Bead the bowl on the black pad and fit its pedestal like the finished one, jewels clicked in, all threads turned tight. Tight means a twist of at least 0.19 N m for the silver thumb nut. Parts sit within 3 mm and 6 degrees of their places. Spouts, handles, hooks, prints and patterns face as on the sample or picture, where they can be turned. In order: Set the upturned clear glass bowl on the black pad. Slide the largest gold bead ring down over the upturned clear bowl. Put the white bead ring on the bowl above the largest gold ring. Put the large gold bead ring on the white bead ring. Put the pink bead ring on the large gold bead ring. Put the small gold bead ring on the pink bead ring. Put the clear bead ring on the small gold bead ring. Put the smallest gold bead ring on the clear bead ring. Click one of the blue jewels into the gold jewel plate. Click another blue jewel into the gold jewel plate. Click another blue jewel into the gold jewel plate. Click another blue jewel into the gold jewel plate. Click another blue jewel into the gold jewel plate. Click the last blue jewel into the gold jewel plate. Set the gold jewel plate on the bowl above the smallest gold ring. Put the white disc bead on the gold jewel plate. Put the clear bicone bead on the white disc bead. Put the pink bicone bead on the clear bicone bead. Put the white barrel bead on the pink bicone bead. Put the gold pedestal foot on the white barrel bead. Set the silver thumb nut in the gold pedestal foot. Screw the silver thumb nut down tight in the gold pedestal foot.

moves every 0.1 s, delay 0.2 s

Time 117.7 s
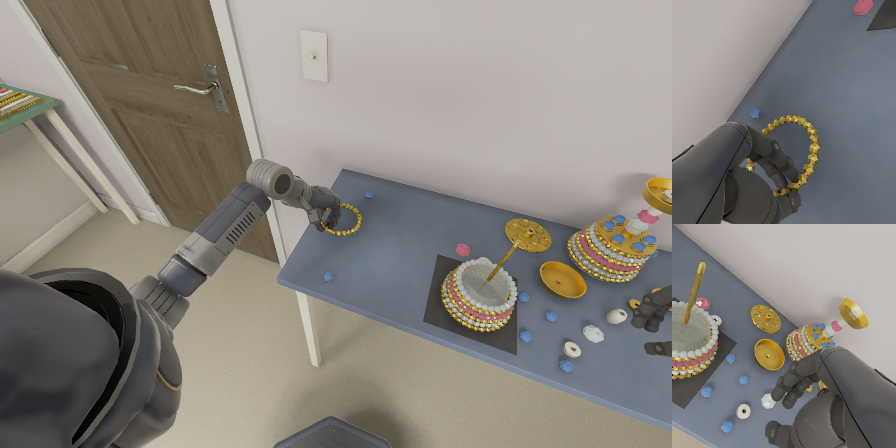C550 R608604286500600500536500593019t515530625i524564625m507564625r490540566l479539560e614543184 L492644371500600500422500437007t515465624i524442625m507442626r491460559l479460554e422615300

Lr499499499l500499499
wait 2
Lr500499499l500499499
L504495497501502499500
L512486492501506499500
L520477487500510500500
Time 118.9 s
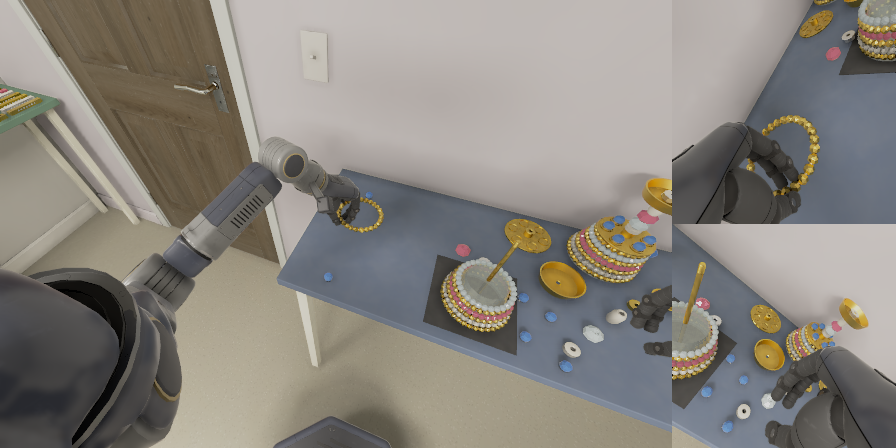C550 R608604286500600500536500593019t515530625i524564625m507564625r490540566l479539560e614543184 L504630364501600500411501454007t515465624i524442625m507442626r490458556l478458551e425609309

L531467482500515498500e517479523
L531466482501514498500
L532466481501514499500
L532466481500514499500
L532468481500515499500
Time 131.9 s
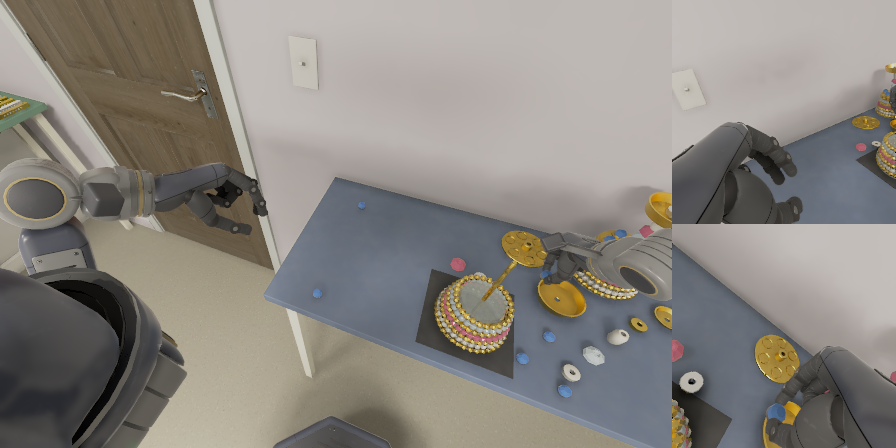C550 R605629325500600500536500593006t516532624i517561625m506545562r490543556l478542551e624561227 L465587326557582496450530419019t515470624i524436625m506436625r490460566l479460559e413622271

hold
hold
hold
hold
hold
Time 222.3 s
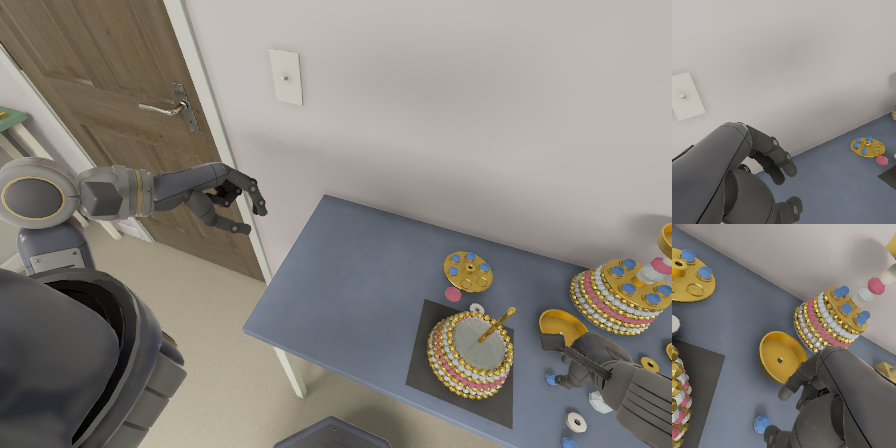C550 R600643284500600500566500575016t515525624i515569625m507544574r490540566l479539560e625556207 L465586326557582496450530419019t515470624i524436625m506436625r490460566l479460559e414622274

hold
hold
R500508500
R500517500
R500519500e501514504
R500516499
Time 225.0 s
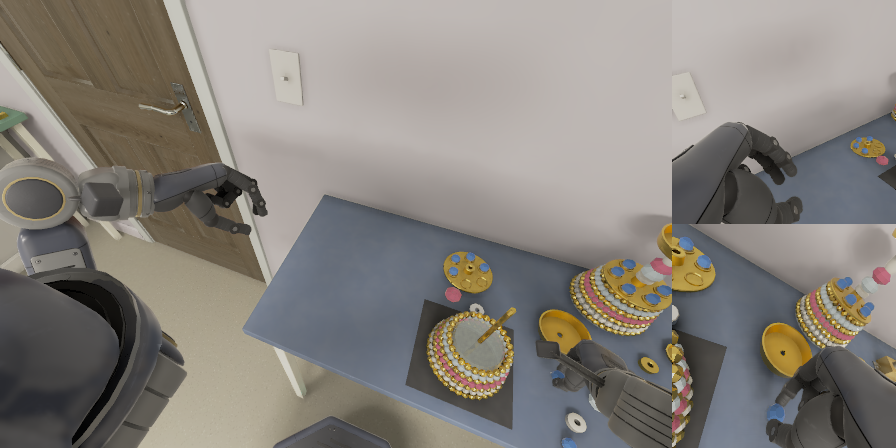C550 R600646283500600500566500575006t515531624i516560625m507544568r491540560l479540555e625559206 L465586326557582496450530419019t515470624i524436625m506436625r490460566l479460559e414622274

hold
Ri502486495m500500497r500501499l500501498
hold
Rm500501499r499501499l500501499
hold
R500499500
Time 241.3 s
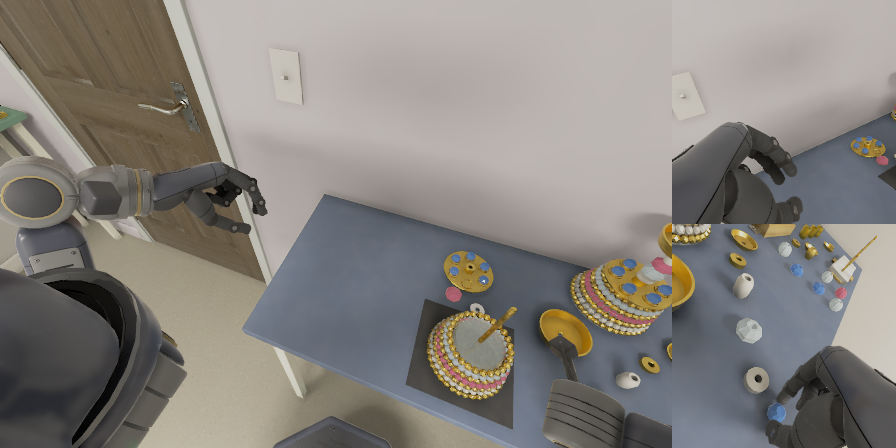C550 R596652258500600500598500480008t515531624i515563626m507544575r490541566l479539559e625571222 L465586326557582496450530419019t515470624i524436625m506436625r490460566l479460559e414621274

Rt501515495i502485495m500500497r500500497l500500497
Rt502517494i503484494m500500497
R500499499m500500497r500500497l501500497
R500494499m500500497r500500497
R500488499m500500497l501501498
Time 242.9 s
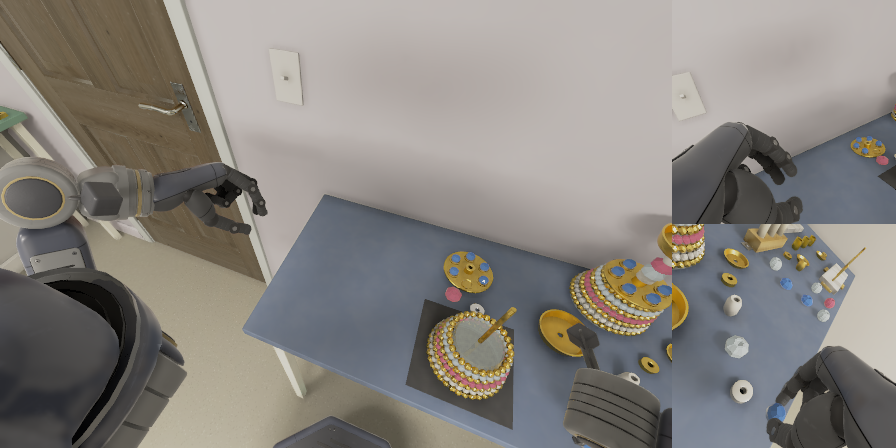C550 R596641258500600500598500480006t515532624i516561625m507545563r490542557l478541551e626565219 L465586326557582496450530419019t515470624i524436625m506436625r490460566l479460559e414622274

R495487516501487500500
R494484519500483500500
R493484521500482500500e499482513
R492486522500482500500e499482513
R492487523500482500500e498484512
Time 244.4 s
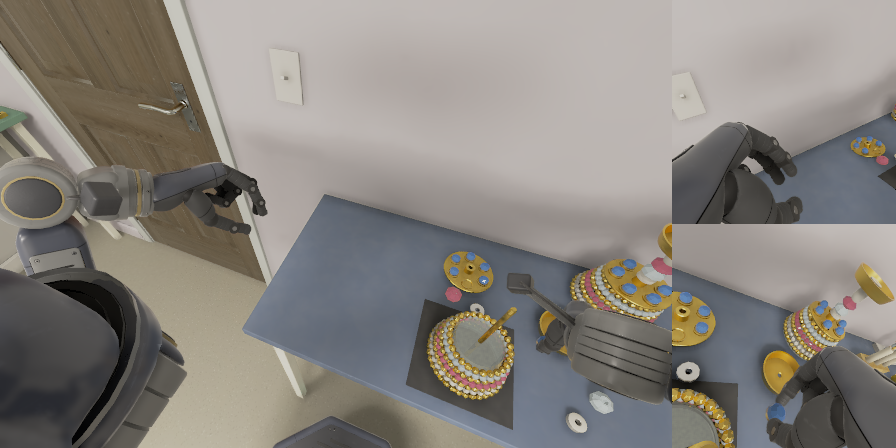C550 R586626293500600500577500564006t515532624i516561625m507545563r490542556l478541551e624547232 L465586326557582496450530419019t515470624i524436625m506436625r490460566l479460559e414622274

R493501524501482501500
R493502523500483501500
R493503523501483500500
R493506524501482500500
R493508525500482500500e497500513
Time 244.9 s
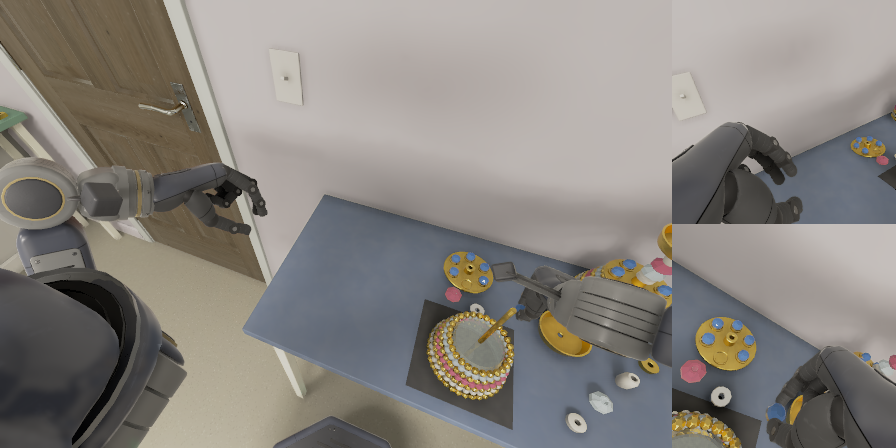C550 R583627308500600499551501586006t515532624i516561625m507545563r490542556l478541551e624545236 L465586326557582496450530419019t515470624i524436625m506436625r490460566l479460559e414622274

R492509525500482500500e497500514
R493511524501483500500e496503515
R493514522501483500500
R493516521500482500500
R493516520500483501500
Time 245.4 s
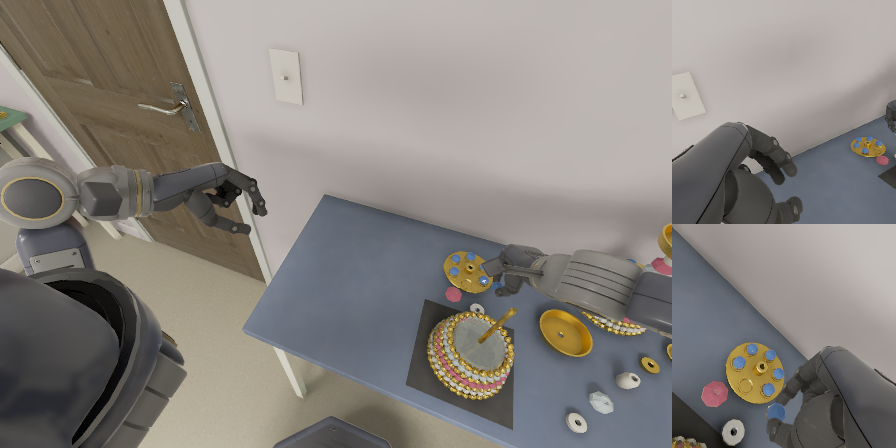C550 R579632322500600500519500598006t515532624i516561625m507545563r490542556l478541551e622546243 L465586326557582496450530419019t515470624i524436625m506436625r490460566l479460559e414622274

R494515518501484501500t503516495r500501499l500501500
R496516513501488500500e492503518
R497518508501493500500
R498519503500497500500
R500519499
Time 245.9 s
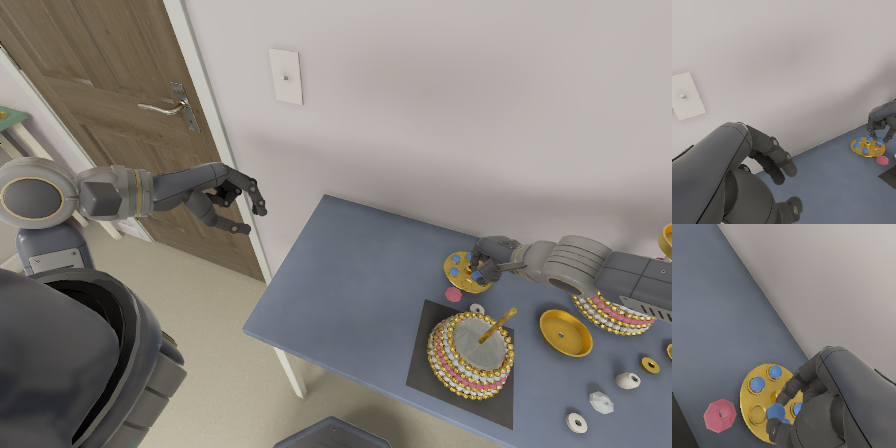C550 R575641333500600500488500599006t516532624i516561625m507545563r490543556l478542551e618548253 L465586326557582496450530419019t515470624i524436625m506436625r490460566l479460559e414622274

R501512498
hold
hold
hold
hold
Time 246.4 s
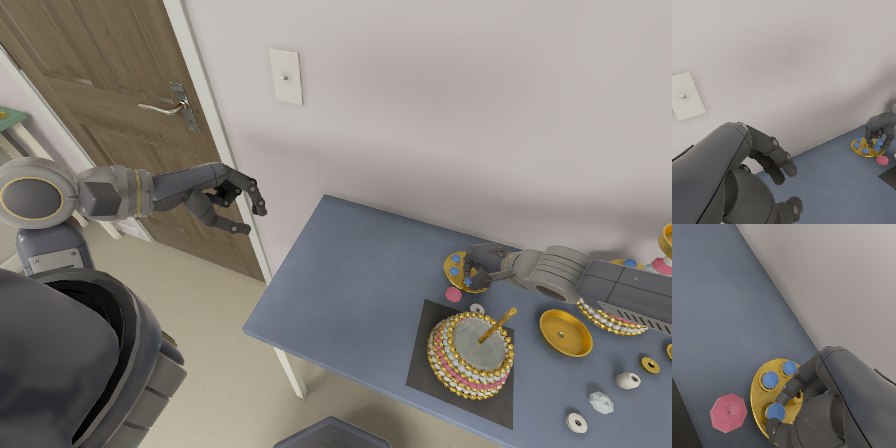C550 R575649334500600500485500599006t516532624i516561625m507545563r490543556l478542551e618554255 L465586326557582496450530419019t515470624i524436625m506436625r490460566l479460559e414622274

hold
R500501500
R500502501
R499504500
R499505499t501512496i501488496
Rt500504499i500496499
Rt500499500i500501500
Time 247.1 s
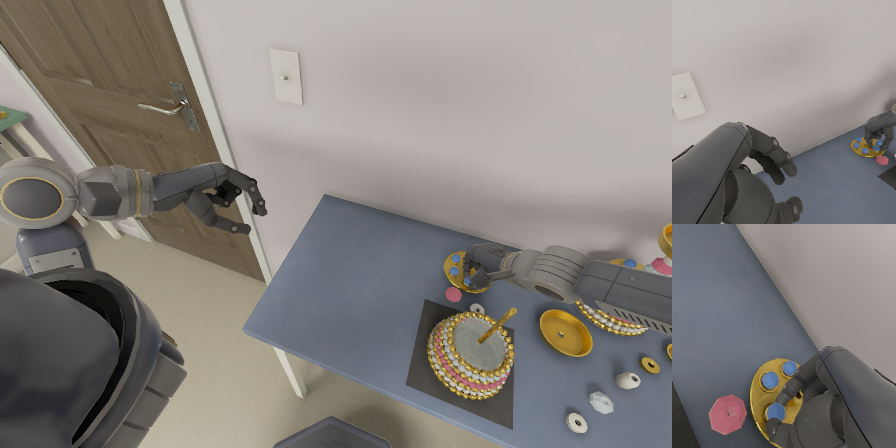C550 R575650334500600500486500599006t516532624i516561625m507545563r490543556l478542551e618555256 L465586326557582496450530419019t515470624i524436625m506436625r490460566l479460559e414622274

Rt500498500i500502500
Rt500497500i500503500
Rt500496500i500504500
Rt500495500i500505500m500499505r500499504l501498503
Rm500499506r500499503l501497505
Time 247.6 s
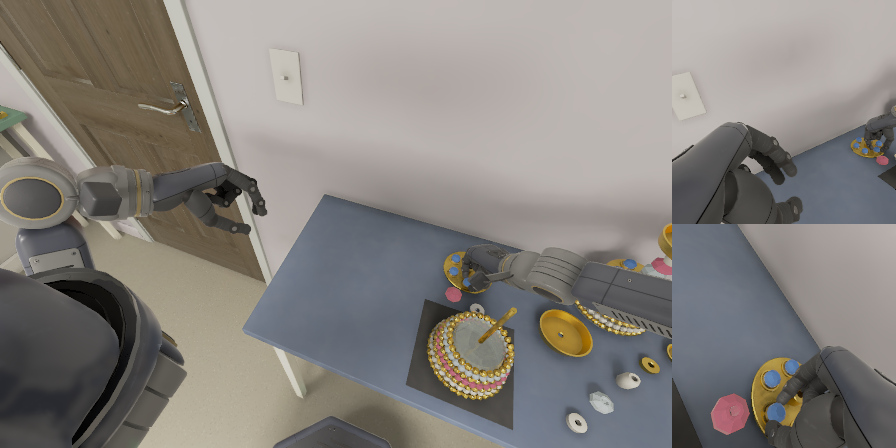C550 R575651334500600500486500599009t516530624i516563625m507545563r490543556l478542551e618556256 L465586326557582496450530419019t515470624i524436625m506436625r490460566l479460559e414622274

Rm500500506r500498507l501497505
Ri500501500m499500506r500499504l500499505
R500498499m499500505
R500491499m500500502r500500502l500501503
R500485499i499500500m500500502r500500502l501500502
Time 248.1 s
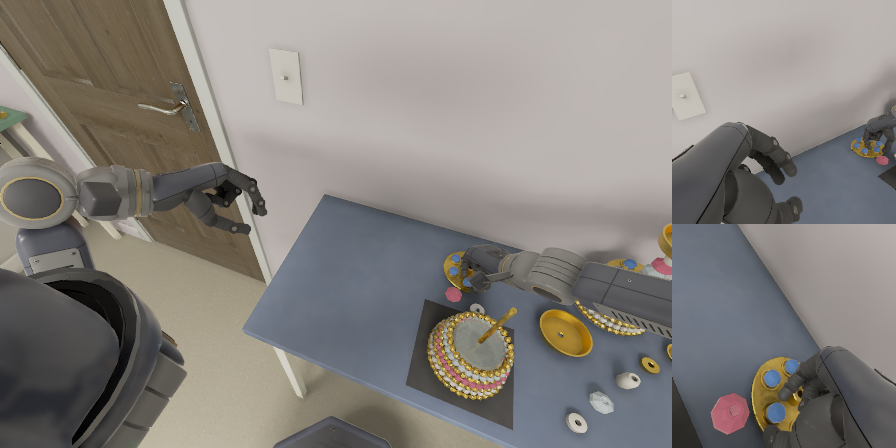C550 R575651334500600500486500599017t516525624i516568625m507544570r490541562l478539556e618556256 L465586326557582496450530419019t515470624i524436625m506436625r490460566l479460559e414622274

R500489499r500500502e498487502
Rr500500502
Rm500500501
hold
R499499501
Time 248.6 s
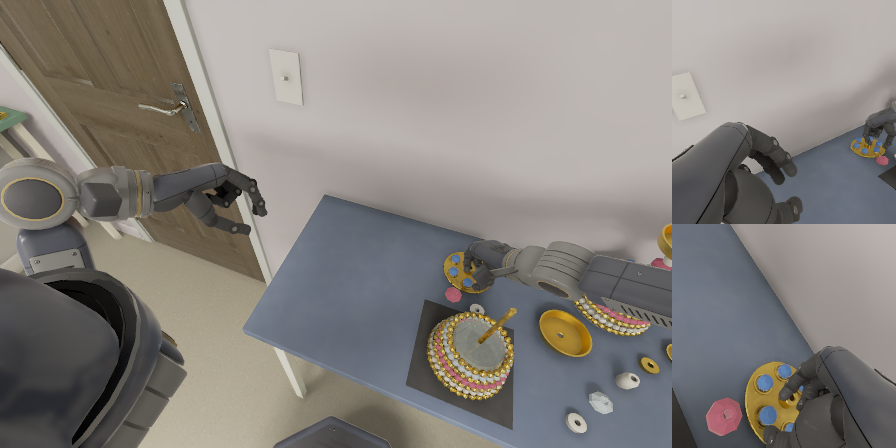C550 R575647334500600500486500599017t516525624i515569625m506544573r490541565l479539560e618552256 L465586326557582496450531419019t515470624i524436625m506436625r490460566l479460559e414622274

R497499508
R495499515
R496501512
R499505504
R501507499
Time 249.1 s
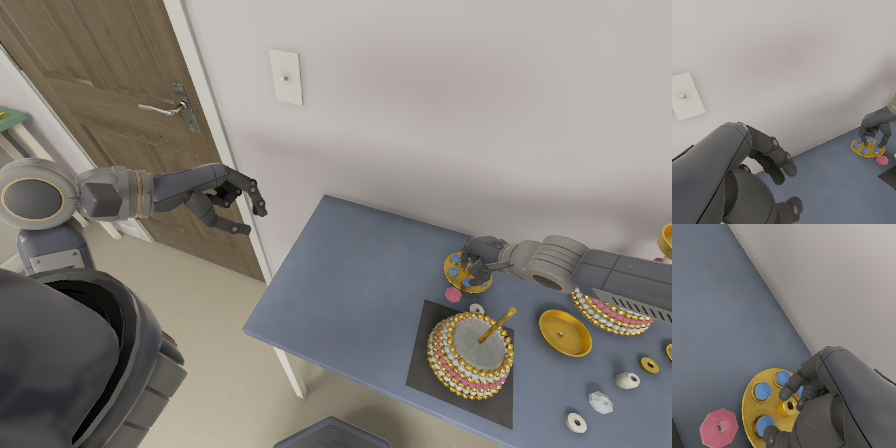C550 R574647338500600500486500599017t516525624i515569625m506544574r490541566l479539560e616552259 L465586326557582496450530419019t515470624i524436625m506436625r490460566l479460559e414622274

R501508497t499500501
R501512498
R501514499
R503517498
R503519498t501500501
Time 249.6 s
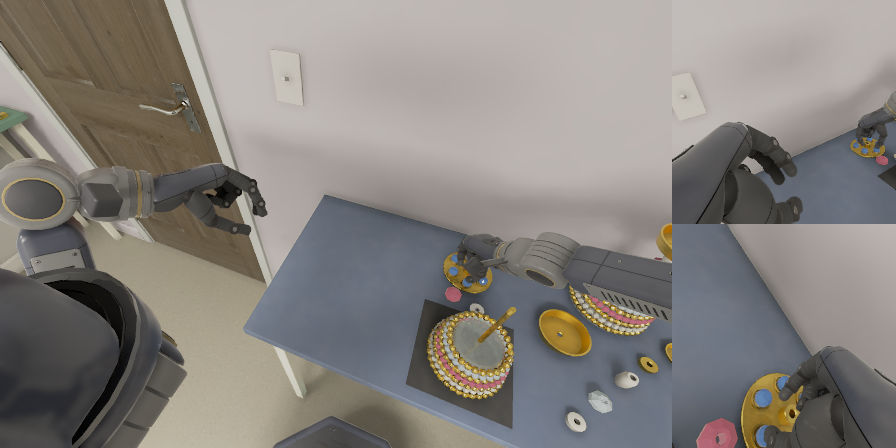C549 R574648340500600500486500599017t515524624i515569625m506544574r490541566l479539560e616553261 L465586326557582496450531419019t515470624i524436625m506436625r490460566l479460559e415622275

Rt502500501
hold
R505512498t504500501
R505506498t504500502e504504494
R503500499t504499502e503500495
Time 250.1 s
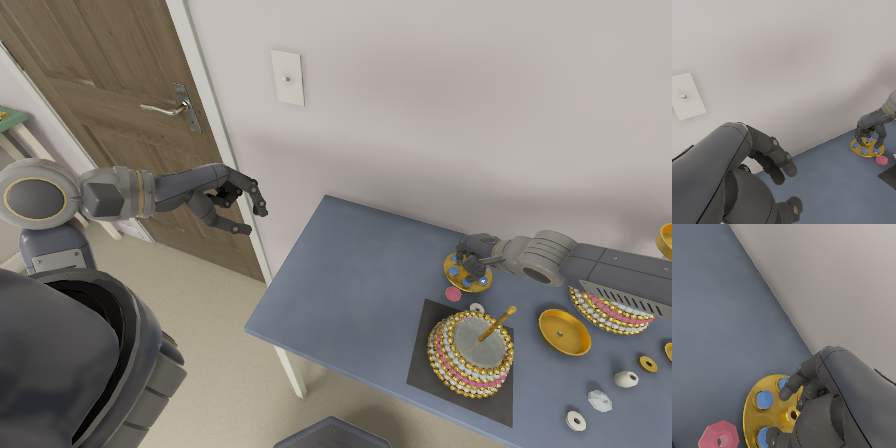C549 R574648341500600499486501599017t513524624i515569625m506544574r490541566l479539560e615553263 L465587326557582496450531419019t515470624i524436625m506436625r490460566l479460559e415622275

R502496496
R503496488
R503496481t500499499
R501498485t498500499
hold
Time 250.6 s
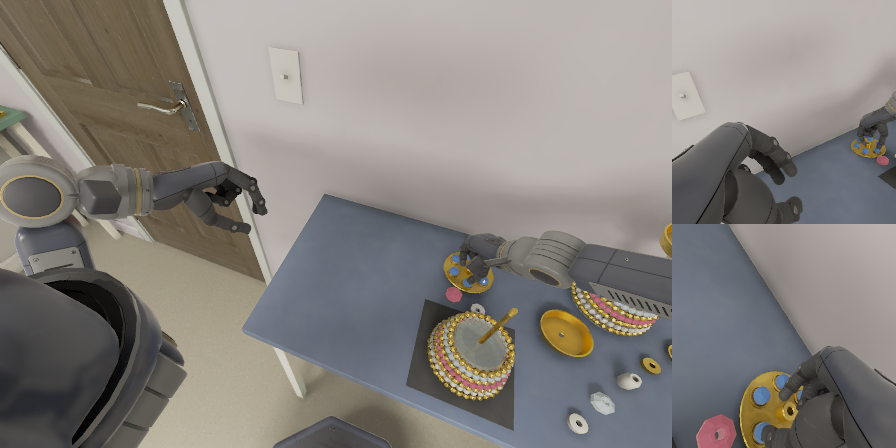C550 R574647337500600499486501599017t517525626i515569625m506544574r490541566l479539560e616551258 L465586326557582496450530419019t515470624i524436625m506436625r490460566l479460559e413621274

hold
hold
R500500499
hold
R501500498
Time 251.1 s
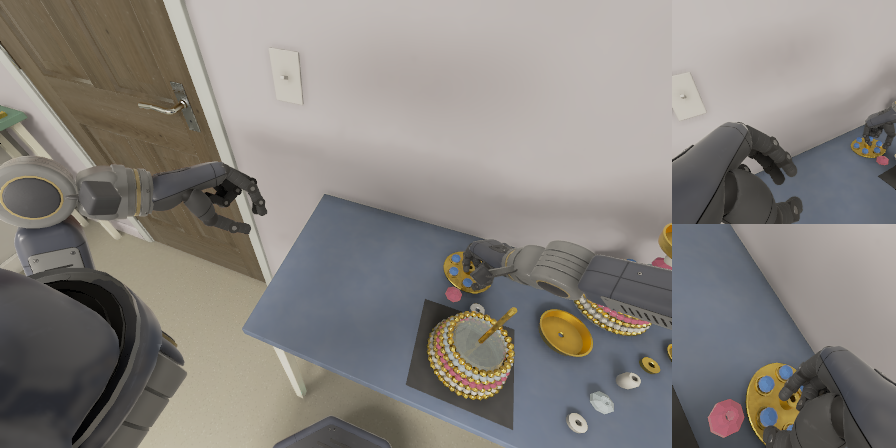C550 R575646334500600500486500599017t515525625i515569625m506544574r490541566l479539560e618552255 L465586326557582496450530419019t515470624i524436625m506436625r490460566l479460559e414621274

R501500498
hold
hold
R499504499
R499508499
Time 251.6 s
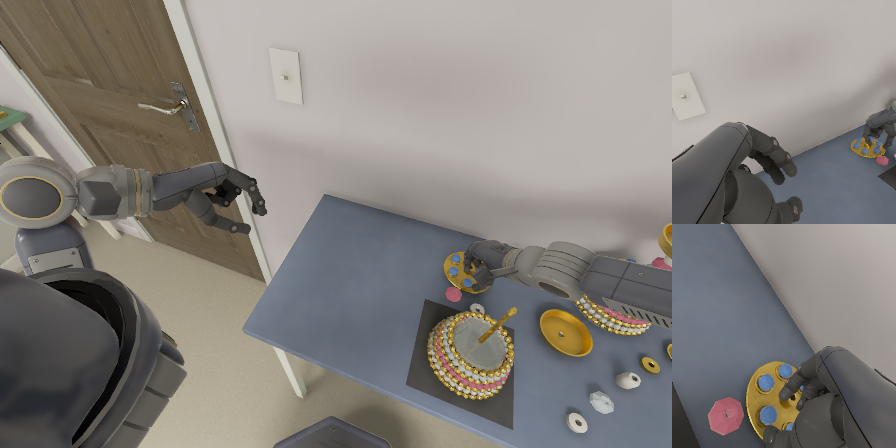C550 R575647334500600500486500599017t515525625i515569625m506544574r490541566l479539560e618552255 L465586326557582496450530419019t515470624i524436625m506436625r490460566l479460559e414621274

R499510499
R500509498
R500505498
hold
hold
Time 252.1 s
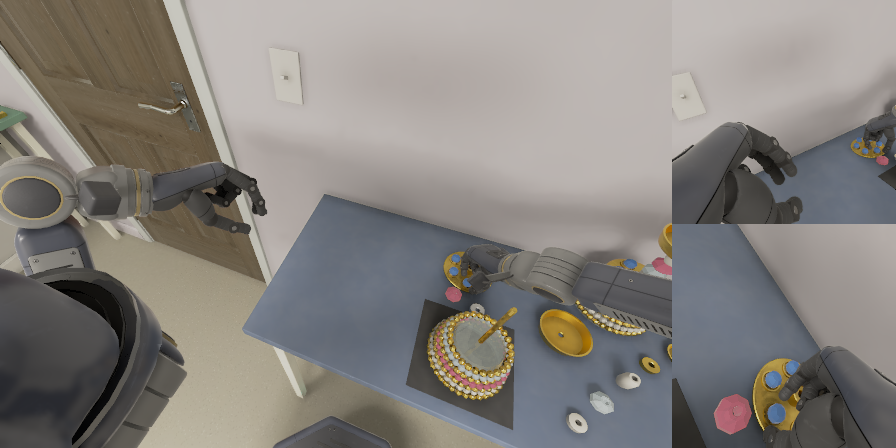C550 R574651334500600500485500599017t515525625i515569625m506544574r490541566l479539560e618556255 L465586326557582496450530419019t515470624i524436625m506436625r490460566l479460559e414621274

Rt500505500i500496500
Rt500506500i500495500
Rt500506500i500495500
Rt500505500i501495500
Rt500505500i501495500
Rt499505500i500497500
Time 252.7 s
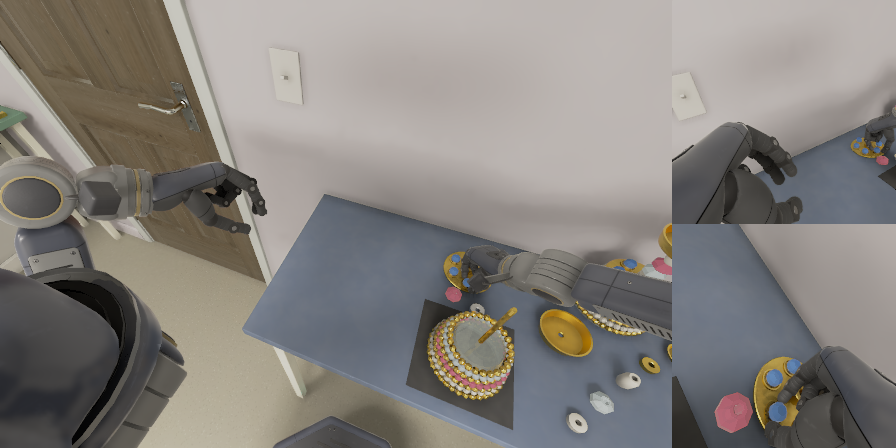C550 R575651333500600500486500599010t515530625i515565625m506544574r490541566l479539560e618556255 L465586326557582496450530419019t515470624i524436625m506436625r490460566l479460559e414621274

Rt500504499i500496499
Rt501510497i501490497m500500498r500500498l500500498
Rt502515494i503484494m500500497r500500497l501500497
Rt502515494m500500497
Rt502517494i503483494m500500497r500500497l501501497
R500496499t501517495i502484495m500500497r500500497
R500494499m500500497l500500498
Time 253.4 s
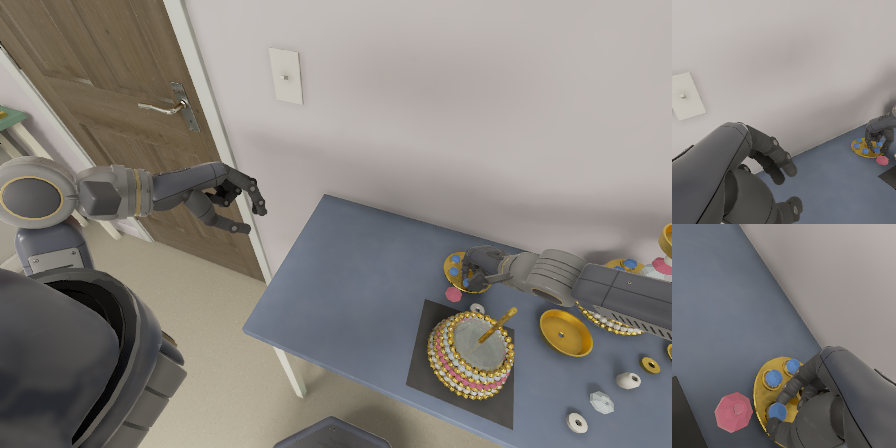C550 R575651333500600500486500599005t516533624i516562625m506544571r490540563l479539557e618556255 L465586326557582496450530419019t515470624i524436625m506436625r490460566l479460559e414621274

Rm500500497r500501497l500500498
R500498499
Rm500500497r500501497l500501498
hold
Rm500500497r500501498l500501498
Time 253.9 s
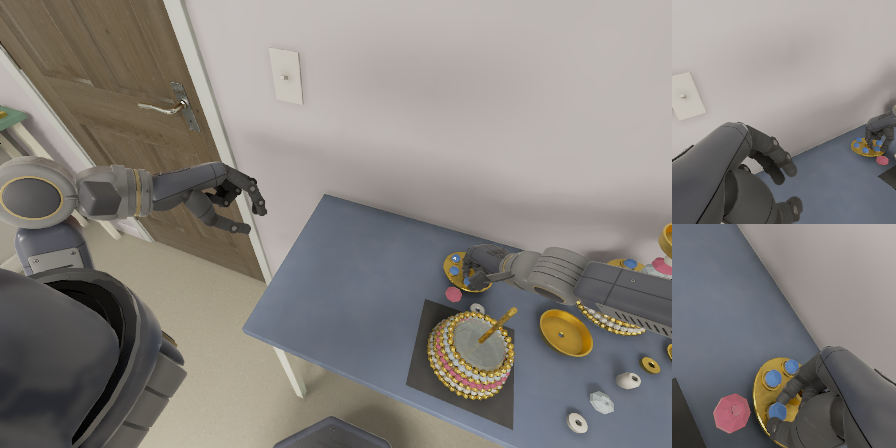C550 R575650333500600500486500599005t515533624i515562626m507544567r490541559l479540554e618555255 L465586326557582496450530419019t515470624i524436625m506436625r490460566l479460559e414621274

hold
R499499500
R499498500e499496502
Re499496502
hold
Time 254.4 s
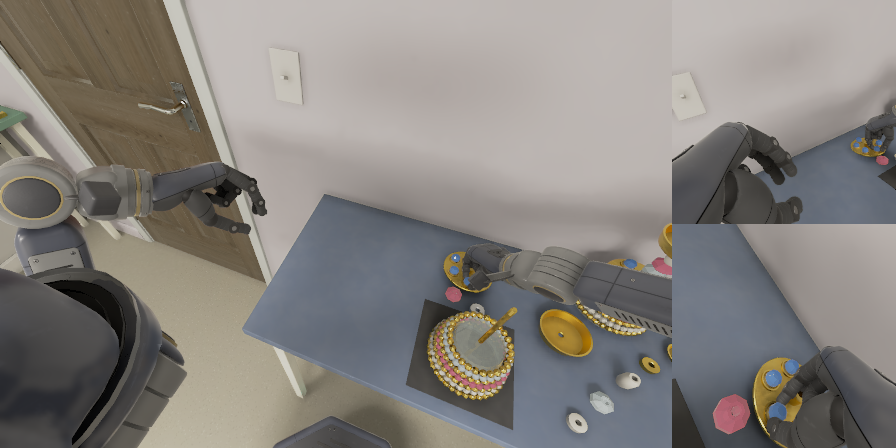C550 R574650334500600500486500599005t515534624i515562626m507544564r490542556l478541551e618555255 L465586326557582496450530419019t515470624i524436625m506436625r490460566l479460559e414621274

hold
hold
hold
R500502499
R500505499t501512496i502487496m500501499r500501499l500501500
R500504499t501504499i501496499m500500499r500501500l500501500
